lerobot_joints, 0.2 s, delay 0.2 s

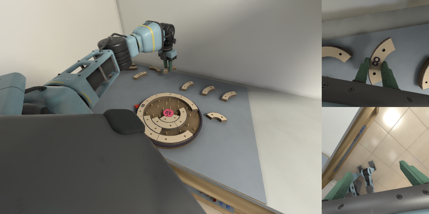R joints 152 74 -90 129 -68 104 -112, 376 -328 181, 0 0 -100, -17 -99 0, 110. L joints 128 49 -88 40 -91 84 -3, 658 566 68, 16 2 -99, 11 -99 0, 28. Torso joints 270. Base. Head 52 47. Camera 204 63 410, 42 54 -73, 79 -62 0
{"right_j1.pos": 151.9, "right_j2.pos": 73.6, "right_j3.pos": -90.2, "right_j4.pos": 128.8, "right_j5.pos": -68.0, "right_j6.pos": 104.5, "right_j7.pos": -112.3, "right_grip.pos": 100, "left_j1.pos": 127.6, "left_j2.pos": 49.1, "left_j3.pos": -88.1, "left_j4.pos": 39.9, "left_j5.pos": -91.3, "left_j6.pos": 84.4, "left_j7.pos": -2.9, "left_grip.pos": 25, "t1.pos": 270.3, "forward.pos": 0.0, "left.pos": 0.0, "turn_left.pos": 0.0, "pan.pos": 52.0, "tilt.pos": 46.9}

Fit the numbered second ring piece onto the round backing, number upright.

{"right_j1.pos": 151.9, "right_j2.pos": 73.7, "right_j3.pos": -90.2, "right_j4.pos": 128.8, "right_j5.pos": -68.0, "right_j6.pos": 104.5, "right_j7.pos": -112.4, "right_grip.pos": 100, "left_j1.pos": 129.7, "left_j2.pos": 58.4, "left_j3.pos": -88.0, "left_j4.pos": 61.6, "left_j5.pos": -92.4, "left_j6.pos": 87.5, "left_j7.pos": 13.1, "left_grip.pos": 23, "t1.pos": 270.3, "forward.pos": -0.1, "left.pos": -0.1, "turn_left.pos": 0.0, "pan.pos": 52.0, "tilt.pos": 46.9}
